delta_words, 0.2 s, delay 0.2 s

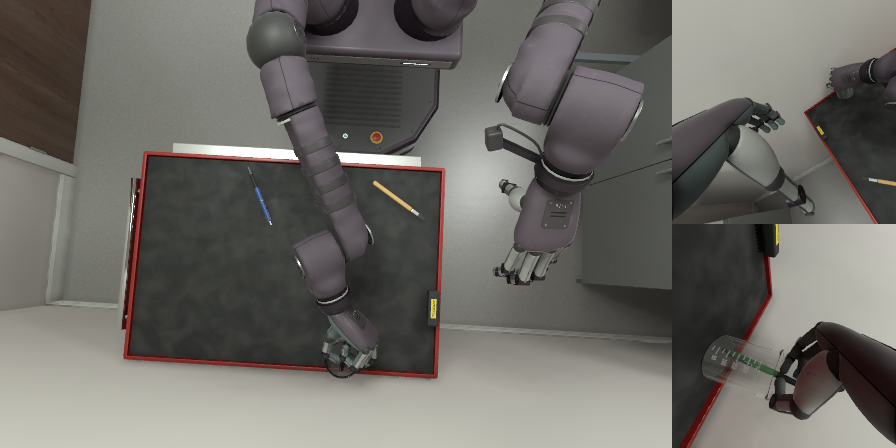R 7 910 -198, -27 48 -83, 95 -1 -32, 0, tips 17 29 122, 17 51 123, 7 35 72, -9 34 63, -22 33 57. L 254 697 59, 0 100 0, 6 0 100, 114, tips 15 24 137, 21 -109 141, 4 -109 141, -13 -110 136, -28 -111 118. Camera 1011, -1 100 9, 100 1 0

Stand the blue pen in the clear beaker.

R right 0 open 10t499495500i499510499m499500506r500498506l500498505 L right 0
